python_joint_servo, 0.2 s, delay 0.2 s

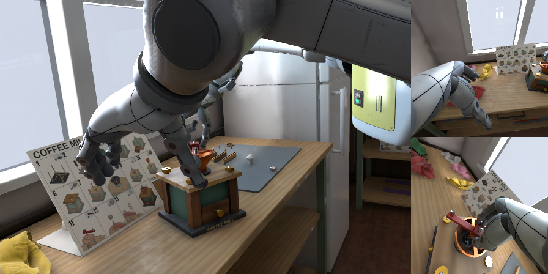R joints 82 67 -77 123 -122 68 -103, 551 -157 224, 1 4 -100, 100 9 1, 33, tips 15 26 134, 26 75 136, 7 76 136, -11 43 71. L joints 23 80 0 105 111 -67 12, 582 419 342, -9 -50 -86, -94 33 -10, 104, tips 9 10 133, 25 -112 135, 6 -113 135, -11 -113 131. Torso joints 750. Base. Camera 514 845 473, 0 -97 -23, -100 2 -8
right.servo_j([1.425, 1.177, -1.336, 2.144, -2.130, 1.185, -1.790])
right.gripper.move(0.033)
right.move_thumb(0.015, 0.026, 0.134)
right.move_index(0.026, 0.075, 0.136)
right.move_middle(0.007, 0.076, 0.136)
right.move_ring(-0.011, 0.043, 0.071)
left.servo_j([0.395, 1.394, -0.001, 1.829, 1.929, -1.170, 0.214])
left.gripper.move(0.104)
left.move_thumb(0.009, 0.010, 0.133)
left.move_index(0.025, -0.112, 0.135)
left.move_middle(0.006, -0.113, 0.135)
left.move_ring(-0.011, -0.113, 0.131)
torso.move(0.750)
base.move(0.000, 0.000, 0.000)

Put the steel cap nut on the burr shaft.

right.servo_j([1.479, 1.205, -1.304, 2.138, -2.040, 1.209, -1.834])
right.move_thumb(0.014, 0.026, 0.134)
right.move_middle(0.007, 0.076, 0.135)
right.move_ring(-0.011, 0.044, 0.071)
